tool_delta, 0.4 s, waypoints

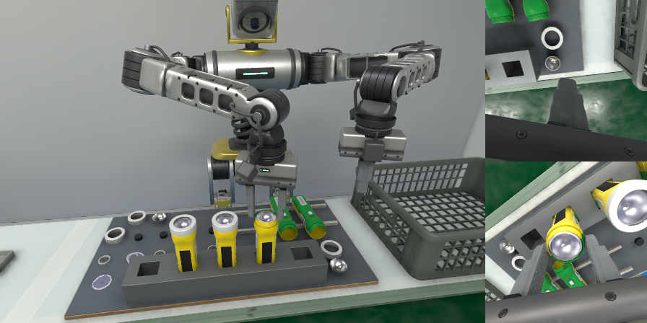R 41 332 450, 0 100 0, -97 0 23, 47. L 244 301 492, 0 100 0, 97 0 -24, 0. Base. Camera 520, -1 44 90, 100 2 0

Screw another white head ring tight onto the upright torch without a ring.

R496514474500500500500 L504490541500500500538 B500500500
